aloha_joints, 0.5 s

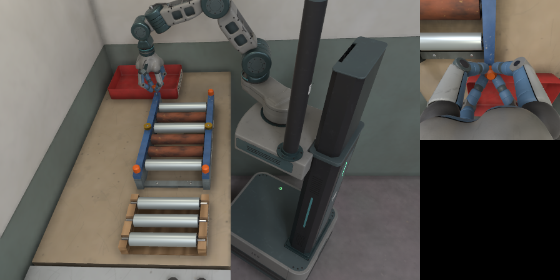R joints 21 -53 25 91 0 64 44, 566 170 125, 0 0 -100, 98 -19 0, 16, tips 0 -16 156, 18 0 156, 0 19 157, -17 0 157. Torso joints 587. Base. Camera -333 914 933, 45 -54 -71, -80 -60 -5
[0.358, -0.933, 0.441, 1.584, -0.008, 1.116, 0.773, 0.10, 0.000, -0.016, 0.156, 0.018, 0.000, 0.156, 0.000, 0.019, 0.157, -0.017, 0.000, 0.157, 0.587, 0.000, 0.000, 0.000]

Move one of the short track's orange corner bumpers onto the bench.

[0.151, -0.738, 0.629, 1.237, -0.013, 1.277, 0.791, 0.01, 0.000, 0.018, 0.131, -0.031, 0.000, 0.110, 0.000, -0.031, 0.111, 0.031, 0.000, 0.111, 0.586, 0.000, 0.000, 0.000]
